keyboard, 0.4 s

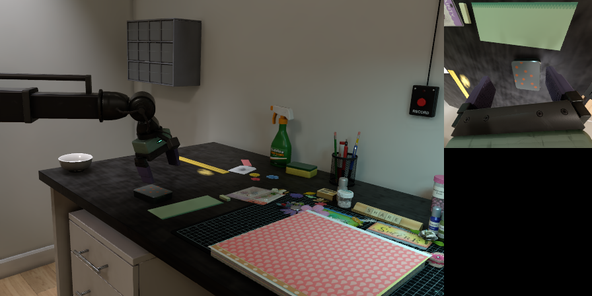R -156 316 1067, 24 96 16, -57 27 -77, 94. Base. Camera 408, 1 23 97, 100 -4 0

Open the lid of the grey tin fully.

> f3 s1
